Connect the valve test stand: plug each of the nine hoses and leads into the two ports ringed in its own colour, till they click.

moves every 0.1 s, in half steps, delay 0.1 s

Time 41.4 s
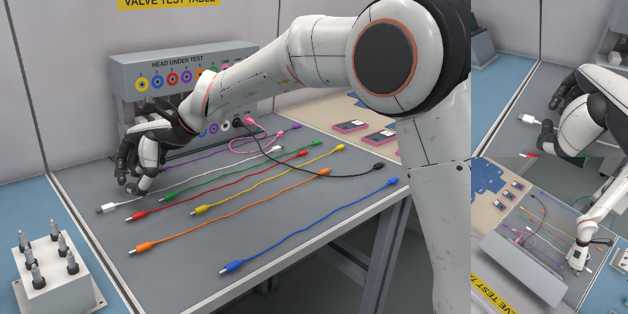C527 R439607420460587470440500580009t525545655i525589657m509561605r486557594l469555585e539516333

R469526469500498500500t500502500i501497500
R479530478t500505500i501494500
R492528491
R500516497i500494500
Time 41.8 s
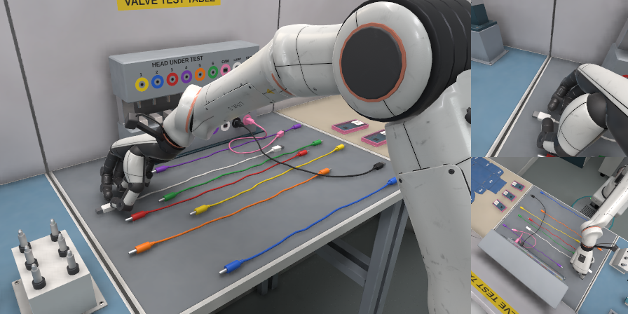C527 R433613415461587469439500579004t525548655i526585657m509561605r486557594l469555585e536517333

R502506499t499502500i500494500
Rt500498499i500499499
Rt500504497i501495496m500500498r500500498l501500498
Rt501510495i502490494m500499495r500500496l501501496
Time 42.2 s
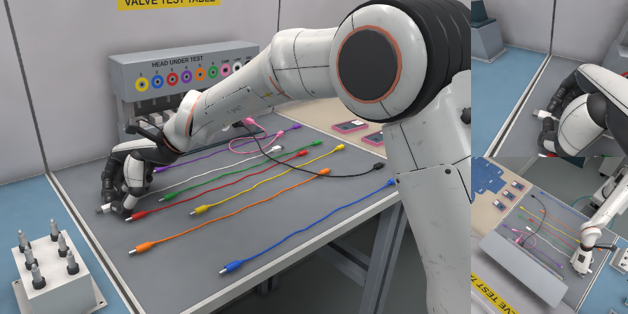C527 R433615415461587469439500579002t525548654i526581657m509561605r486557594l469555585e536518334

Rt502514494i503487493r500500496
Rt501512495i502489494m500500495r500500496l501501496
R502492499i502488495m500500495r500500496l501501497
R502488499t501510496i501489495m500500495r500501496l501501497
